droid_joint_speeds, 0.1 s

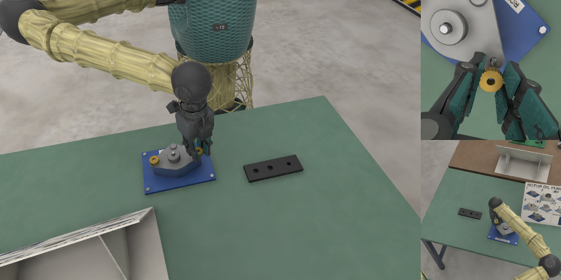R joints 103 41 79 104 98 85 -149, 742 -134 96, 1 0 -100, -51 86 -1, 24. Torso joints 532. Camera 1170 -133 664, -63 5 -78, 11 99 -2

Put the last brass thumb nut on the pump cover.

[0.01, 0.06, -0.02, 0.10, -0.01, -0.01, 0.04, 0.84, 0.000]
